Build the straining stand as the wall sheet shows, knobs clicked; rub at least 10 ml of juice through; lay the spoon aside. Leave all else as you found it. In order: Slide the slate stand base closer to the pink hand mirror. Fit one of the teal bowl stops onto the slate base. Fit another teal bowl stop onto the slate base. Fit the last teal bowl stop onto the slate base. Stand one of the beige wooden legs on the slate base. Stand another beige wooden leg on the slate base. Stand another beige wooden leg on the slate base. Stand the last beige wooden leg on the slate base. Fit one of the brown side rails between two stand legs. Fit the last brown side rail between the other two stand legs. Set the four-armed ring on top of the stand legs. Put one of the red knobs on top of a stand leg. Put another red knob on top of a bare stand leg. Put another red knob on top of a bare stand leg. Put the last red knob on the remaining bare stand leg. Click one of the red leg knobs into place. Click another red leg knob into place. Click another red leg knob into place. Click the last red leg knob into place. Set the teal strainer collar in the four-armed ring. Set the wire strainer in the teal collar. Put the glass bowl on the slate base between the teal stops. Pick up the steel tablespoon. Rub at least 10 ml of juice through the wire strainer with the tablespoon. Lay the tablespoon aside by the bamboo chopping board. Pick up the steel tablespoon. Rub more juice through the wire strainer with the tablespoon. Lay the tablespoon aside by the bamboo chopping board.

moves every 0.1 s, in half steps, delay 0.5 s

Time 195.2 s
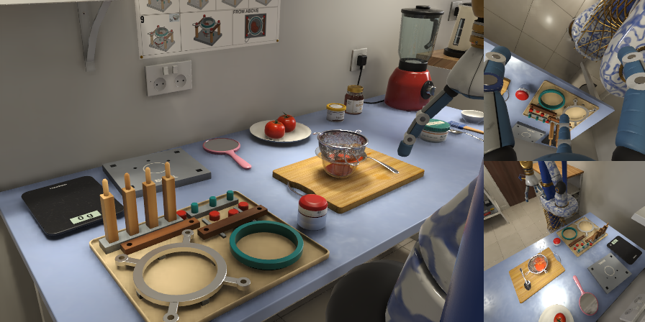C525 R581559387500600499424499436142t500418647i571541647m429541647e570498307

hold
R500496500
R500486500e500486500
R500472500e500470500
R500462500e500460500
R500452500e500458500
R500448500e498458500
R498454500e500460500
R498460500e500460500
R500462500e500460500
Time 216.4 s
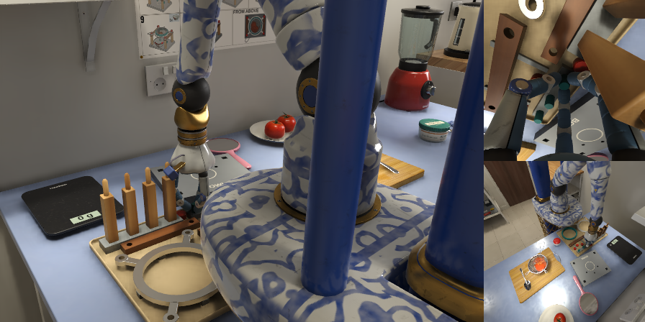C525 R479620459500600500440500580011t500487647i511507647m487507646e498479444

R512472578t500512494i485491491m516490491
R516494607t500513493i484491490m517490490
R518512615
R518520615t500514492i483490489m518489489e525546566
R516522614
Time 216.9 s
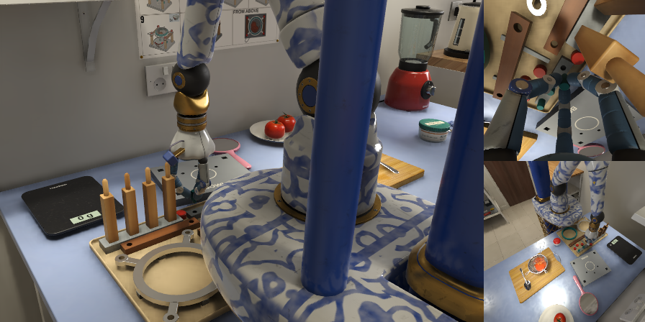C525 R479611460500600500439500580010t500488646i511507646m487508646e504473440

R517520612
R516520607
R514516592
R511512571
R507508544
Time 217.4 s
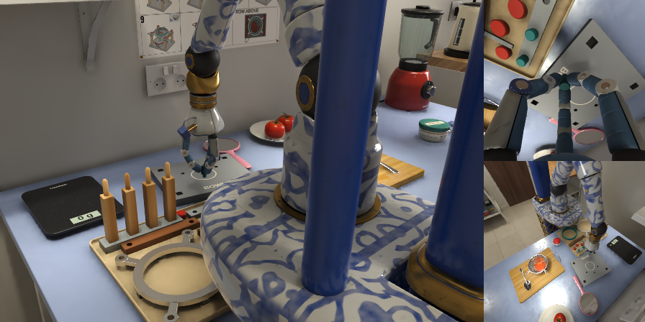C525 R484610487500600499440501580010t500488646i511506646m488508646e513479453

R500504518
hold
hold
hold
R501510498504500500500
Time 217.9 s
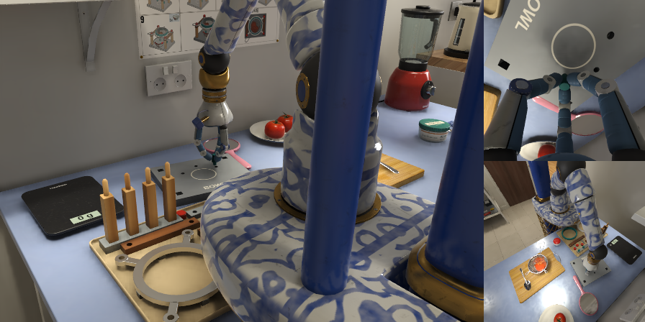C525 R488614514500600499439501580010t500488646i511506646m488508646e517493466

R502520496508500497500
R500522496505500498500
R498520499
hold
R500502500
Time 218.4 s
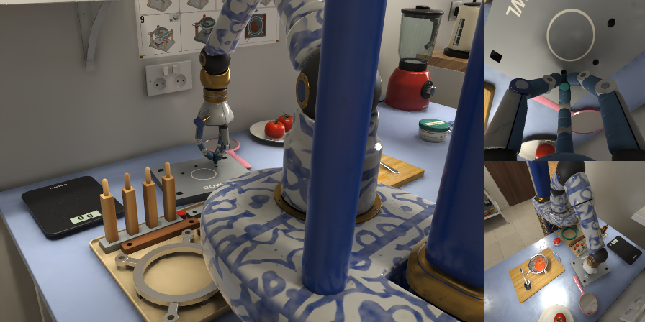C525 R488615516500600499439501580010t500488646i511506646m488508646e517494467

hold
Ri482491489m518488488
Rt500510495i486493492m514491492
Rt500504499i495497498m505497498
Rt500499500i501500500m499500500
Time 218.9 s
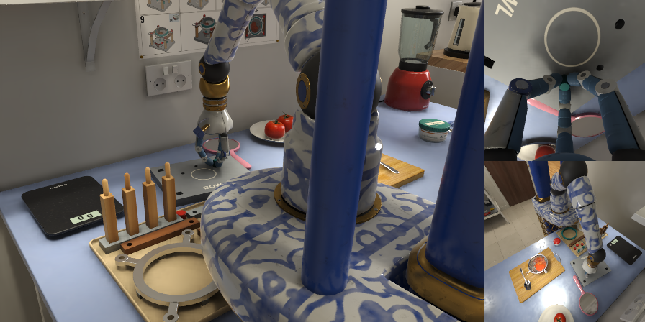C525 R488620516501600503439498580010t500488646i511506646m488508646e515496467

Rt500499500m499501500
Rt500498499i502501499m499501499
Rt500498500i502501500m499501500
Rt500494500i506503500m495502500
Rt500490500i508505500m492504500
Rt500492500i507504500m494503500
hold
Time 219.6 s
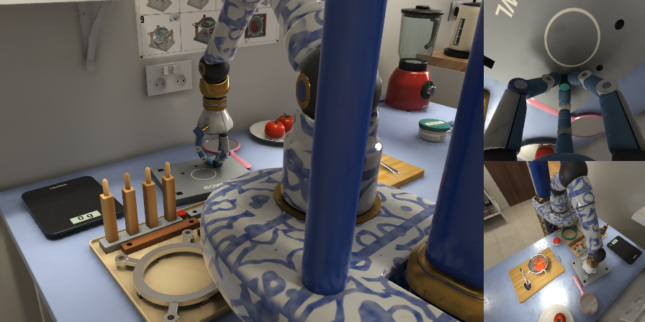C525 R488620516501600503439498580014t500486646i512507646m486509647e515496467

R500498500i502501501
R500482500t500499500
R501464494
R502458465500502500500
R502462434498504499500
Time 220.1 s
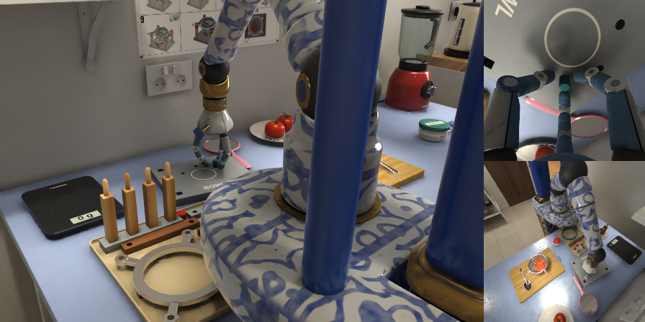C525 R488620516501600503439498580031t500476646i520512646m479512646e515496467

R500474406497504501500
R501488391496504500500
R502494385496504500500
R503496383496506500500
R501496386496506500500
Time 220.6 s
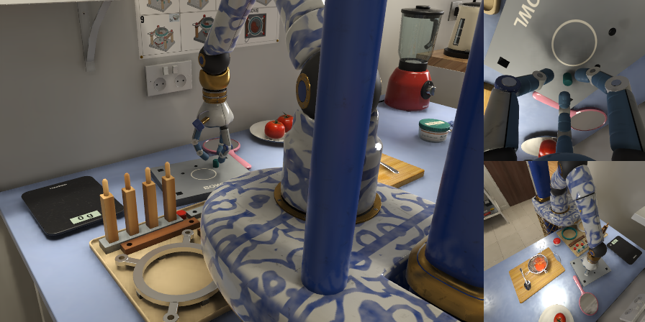C525 R489613510501600503440498580033t500475646i522513647m479513646e516490464

R502500398496504500500
R502518429
R500532460
R499522484
hold
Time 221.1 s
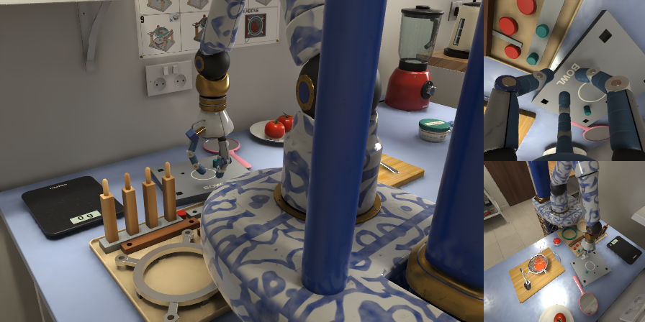C525 R489610480500600501444499583034t500475646i522513647m479513646e513476450

R500500500
hold
hold
hold
R503512499
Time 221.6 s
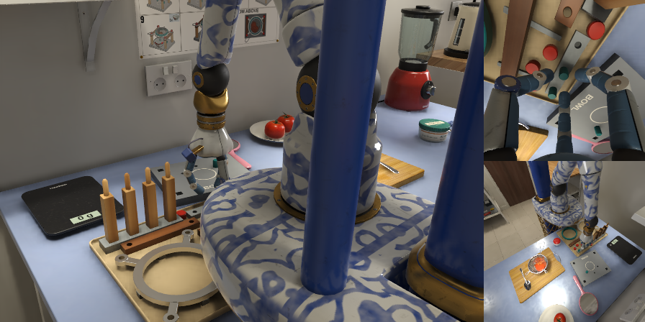C525 R489614466500600500445500584034t500475646i522513647m479513646e507475446

R503524499
R500526500
R500522500
R501514498
R500504500
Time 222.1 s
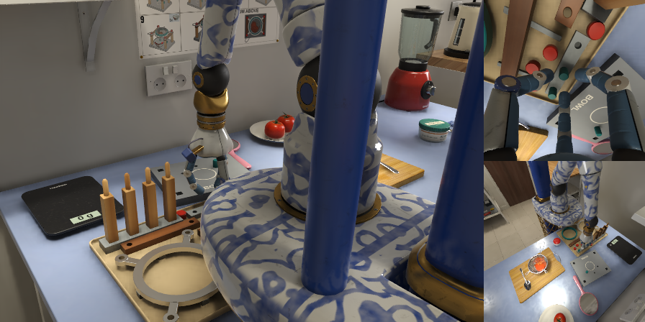C525 R489614466500600500445501584034t500475646i522513647m479513646e508475446

hold
hold
Rt500504501i495497500m504498501
hold
Rt500505500i495497500m504497500
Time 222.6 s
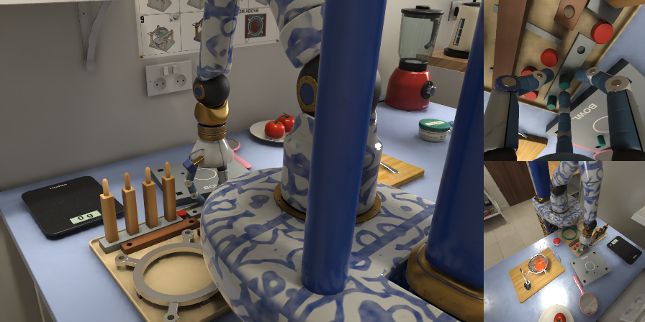C525 R489620466500600499445501584034t500475646i522513647m479513646e504479449

Rt500506500i495497500m505496500
Rt500506500i495497500m505497500
Rt500505500i495497500m505497500
Rt500506500i495497500m506497500
Rt500506499i495497499m506497499
Rt500505497i492496495m508496495
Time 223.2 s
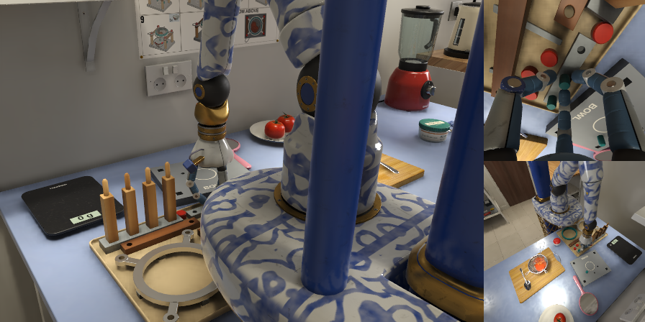C525 R489620466500600500445501584023t500480647i517510647m482510647e504479449

Rt500510494i485492490m515491490
Rt500515491i480488486m520488486
Rt500514492i481489488
R500494500
R500484500i482490488m519489488
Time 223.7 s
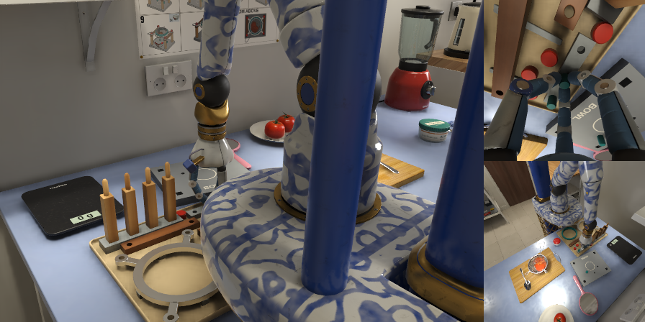C525 R489620466500600500445501584012t500487647i512507648m487508648e504479449

R502476501
R502474501
R495480518
R485486546500502500500
R476492578
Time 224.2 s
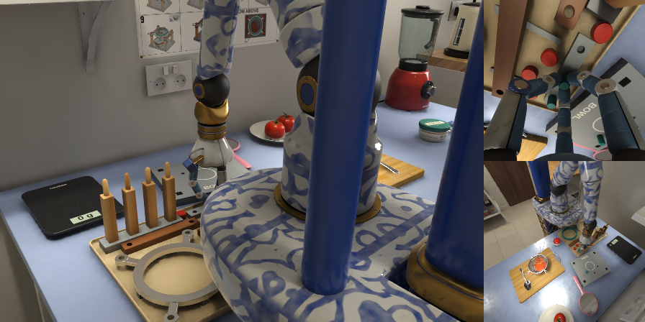C525 R489619466500600499445501584010t500487646i511506646m488507647e505479449

R470492604
R465488617e517540547
R466488620e512546547
R467490618
R465490613
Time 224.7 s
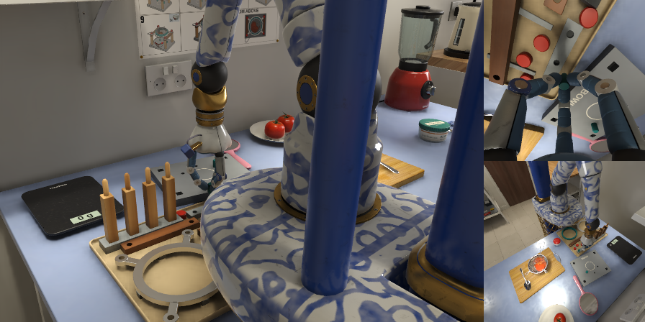C525 R487614473500600499446501584010t500487646i511506646m488507647e508476448

R474502592
R484524559
R490528529
R495514509
R499502502
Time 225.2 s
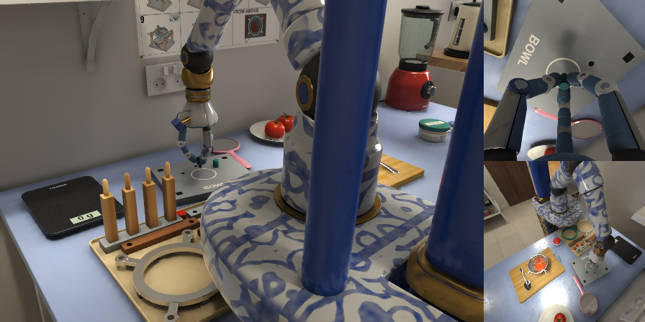C525 R478611505501600499446502584010t500487646i511506646m488507647e511487460

hold
hold
R500510500504500500500
R501520498509500500500
R501522498
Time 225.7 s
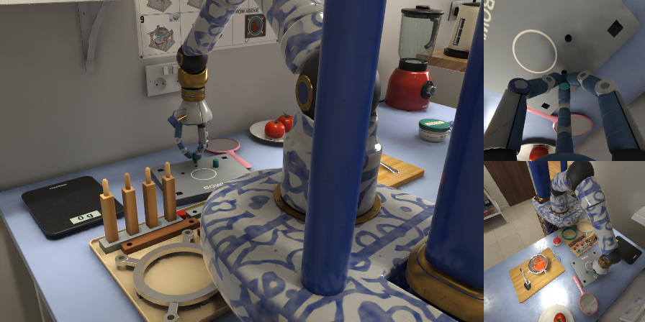C525 R475615517501600499446501584010t500487646i511506646m488507647e509499466

R500520500
R500512500
hold
hold
R500502500t500510495i486493492m514491491
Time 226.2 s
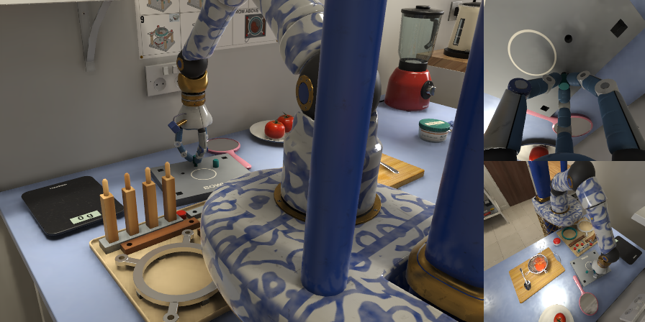C525 R475618517501600503446498584010t500487646i511506646m488507647e508499466

Rt500504499i495497498m505497498
Rt500499500i501500500m499500500
Rt500499500i501500500m499501500
Rt500498500i501501500m499501500
Rt500498500i502501500m499501500
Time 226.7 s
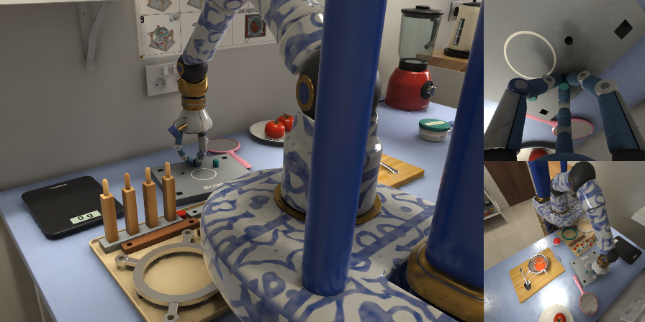C525 R475620517501600503446497584010t500487646i511506646m488507647e507500466

Rt500494500i506503500m495503500
Rt500491500i509505500m492504499
Ri507504500
Rm496502500
hold
Rt500499500
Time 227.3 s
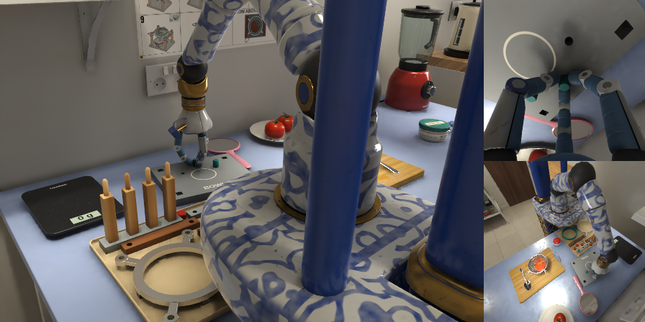C525 R475620517501600503446497584016t500484646i513508647m485509647e507500467

R500498500
R500484500
R503472495
R516476472
R529486447497502501500
R543486423497504501500
R554484406496504498500
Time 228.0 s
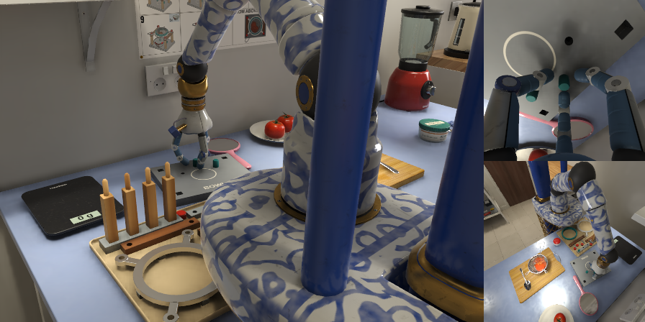C525 R475620517501600503446497584033t500475646i521512647m478512647e507500466

R559482397496504498500
R557484397496506500500
R557484401496506500500
R551490412496504500500
R536510438
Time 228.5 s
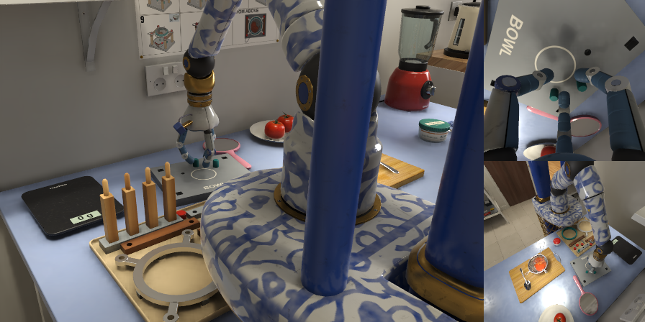C525 R481614506500600503447498585033t500475646i521512647m478512647e511489461

R520526465496502498500
R508522484
hold
hold
hold
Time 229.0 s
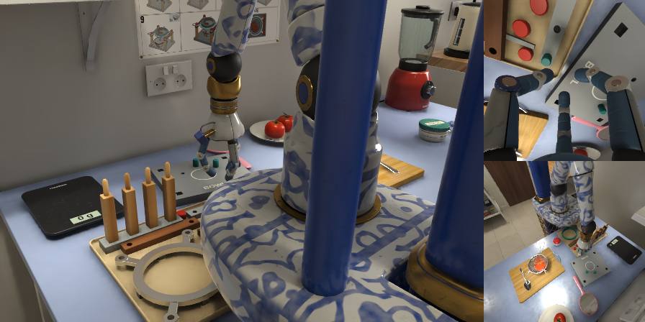C525 R496610479500600501451499587033t500475646i521512647m478512647e516474449

R498512499
R498524499
R500528500
R500524500
hold
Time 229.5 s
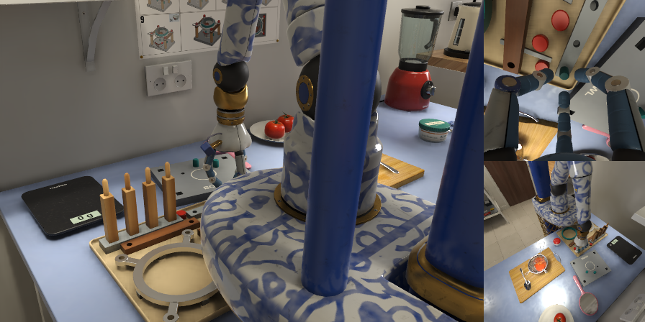C525 R499614474500600499451501587033t500475646i521512647m478512647e515475450

R501502498
hold
hold
Rt500502500i498499500m503499500
Rt500504500i496498500m505498500
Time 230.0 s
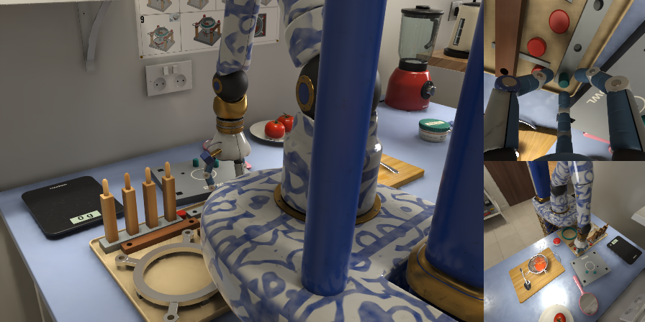C525 R498620474500600499451501587033t500475646i521512647m478512647e512479453

Rt500504500i496498500m505497500
Rt500504500i496498500m505497500
Rt500504500i496497500m505497500
Rt500504500i496497500m505497500
Rt500504500i496497500m505497500
Rt500504500i495498500m505497500
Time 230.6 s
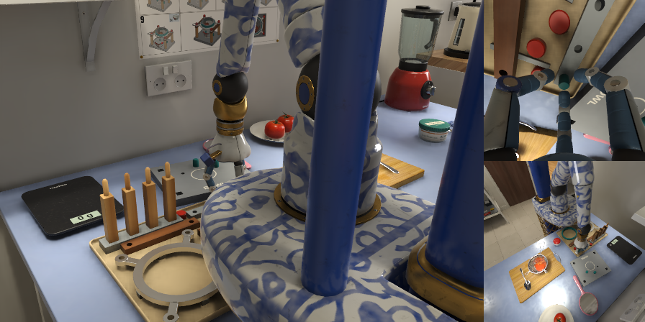C525 R498620473500600499451501587029t500477646i520511647m480512647e512480453

Rt500504500i495498500m504497500
Rt500502499i496498498m504497498
Rt500507496i490494493m512493492
Rt500512493i484490489m518490487
Rt500510495i487493492m515492491
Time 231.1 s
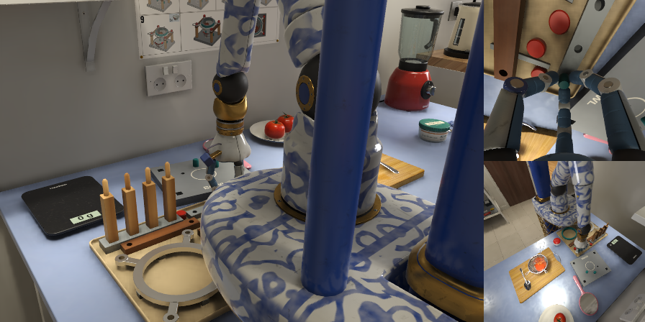C525 R498620473500600499451501587015t500483646i514508647m487507647e512480453

R500490500i488493493m514493492
R500478500
R500474500
R498476504
R481482520
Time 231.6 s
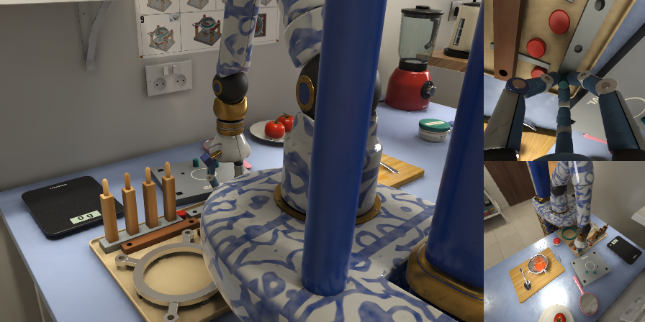C525 R498620473500600499451501587010t500485646i511506646m489506646e512480453

R460490540
R442492558
R428488571
R423488577e482534527
R423488577
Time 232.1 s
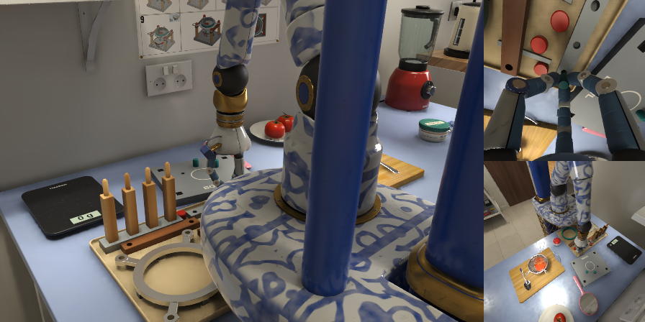C525 R498615474500600499451501587010t500485646i511506646m489506646e514476450

R427490573m513492492
R434496563t500511495i486492492m515491491
R455512545t500513493i485491490m517490489
R476528526501500503500t500514493i483490489m519489488
R490522511
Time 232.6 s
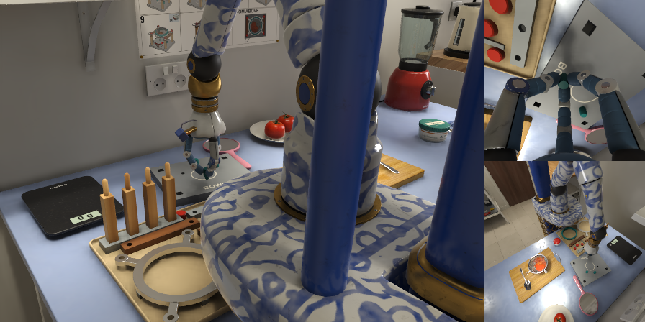C525 R482612490501600499451501587010t500485646i511506646m490506646e510482455

Rt500509496i489493494m513492492
hold
hold
R504510502t500510495
R503520504
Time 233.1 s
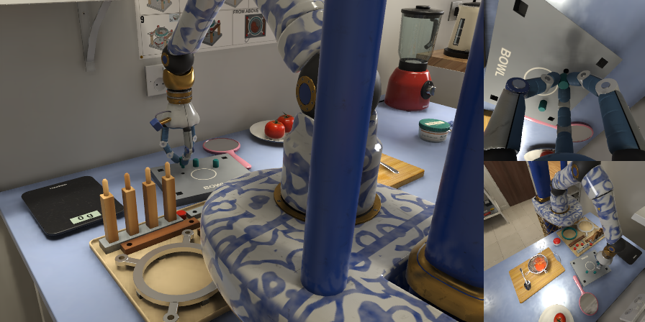C525 R468614505501600498451502587010t500485646i511506646m490506646e504494461

R501522503
R502520501
R502512501
hold
Rt500511495i487493493m514492492
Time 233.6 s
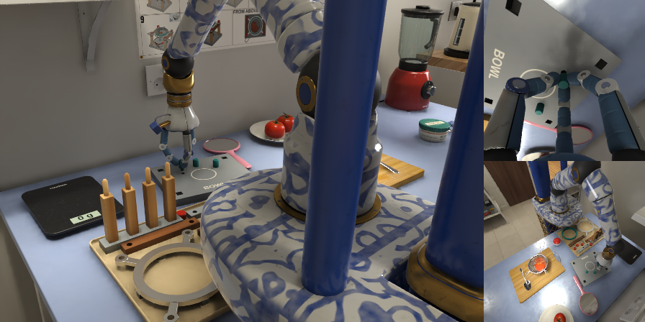C525 R468616505500600499451501587010t500485646i512506646m489506646e504495462

Rt500510495i488494493m513492492
R500500500498500499500t500507496i491495495m510494494
Rt500502499i497498499m503498498
Rt500499500i501500500m499500500
Rt500499500m499500500
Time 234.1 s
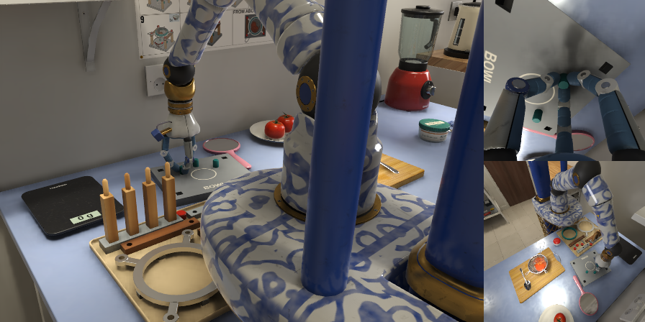C525 R468620506500600499451501587010t500485646i512506646m490506646e503498463

Rt500498500i502501500m499501500
Rt500498500i502501500m498501500
Rt500495500i505503500m495503499
Rt500496500
R500500500t500498500m496503500
hold
R500496500
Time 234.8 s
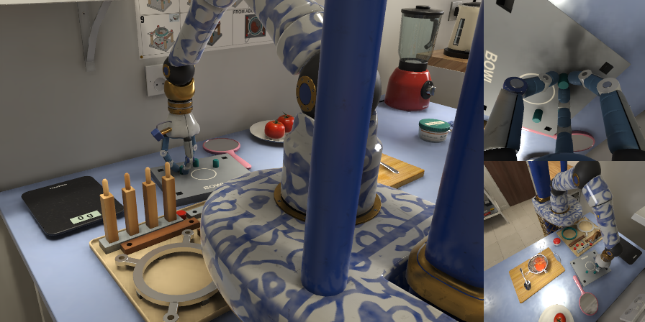C525 R468620506500600498451502587015t500483646i514507646m487507647e503498463

R500480500i500501500
R499462497
R495440484
R489426463500496500500
R479432436500484500500
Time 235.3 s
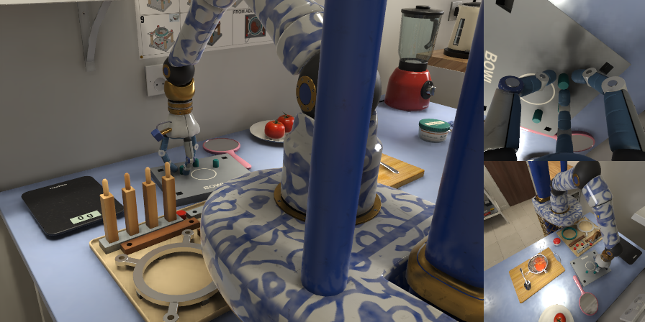C525 R468620506500600498451502587025t500479646i518510646m482510646e503498463

R469448410500474500500
R465458397500470500500
R465462393498472499500
R466464395498472499500
R466464395498472499500
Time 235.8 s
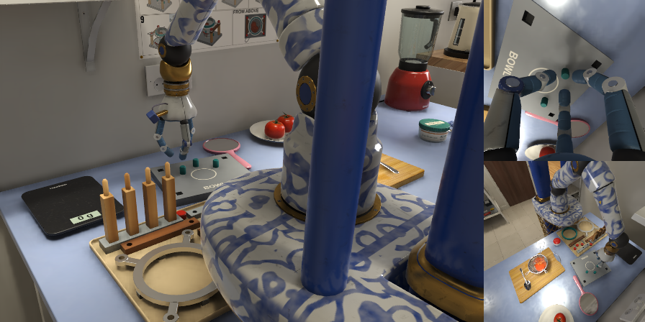C525 R466605500500600499449501586025t500479646i518510646m482511647e505489458

R464464394500474500500
R464464394500474500500
R466464395498474499500
R466464395498474499500
R466466400498474499500
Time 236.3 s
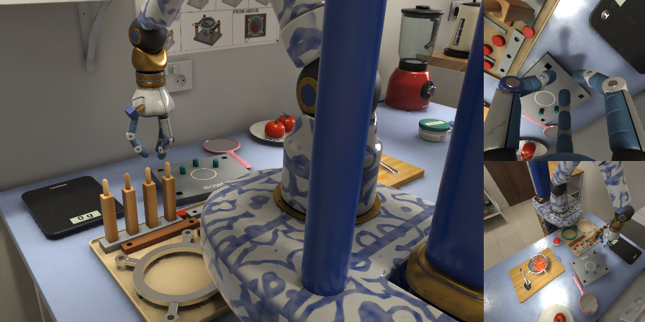C525 R456594472500600499428501569025t500479646i518510646m482511647e503474442

R470474409500476500500
R479498436500482500500
R489520465
R494518486
hold
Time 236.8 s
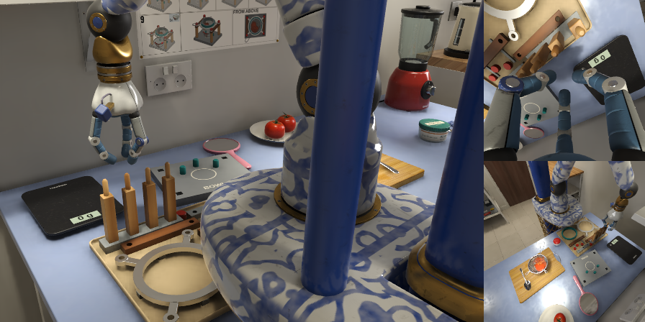C525 R446584443501600500413500549025t500479646i518510646m482511647e502466427

hold
hold
R500520500
R501538498e481516520
R500542500e478518520
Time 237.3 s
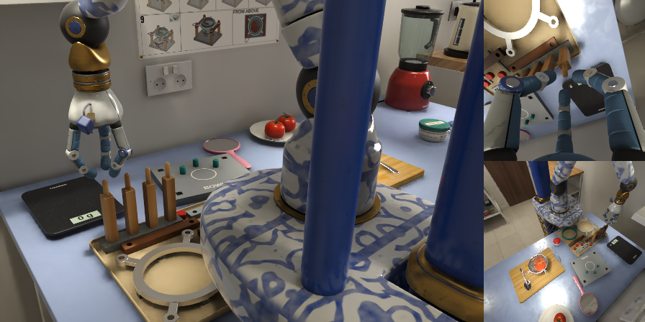C525 R442585431501600500408501540025t500479646i518510646m482511647e499466422

R500536500e478516512
R501522498e487510504
R500506500e497504501
hold
hold
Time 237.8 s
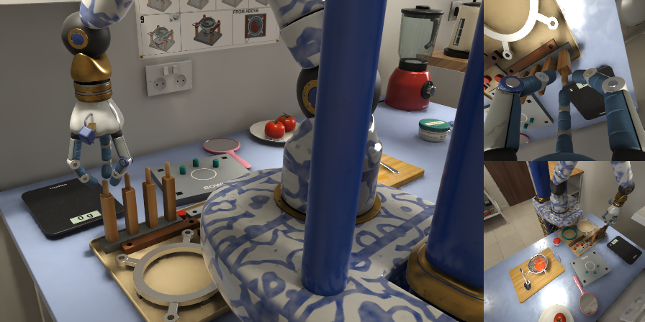C525 R442590431501600500408501540025t500479646i518510646m482511647e497467424

Rt500502500i498499500m502498500
Rt500504500i496498500m504497500
Ri496498500
Rt500504500i496497500m504498500
Rt500504500i496497500m504498500
Rt500504500i496497500m504498500
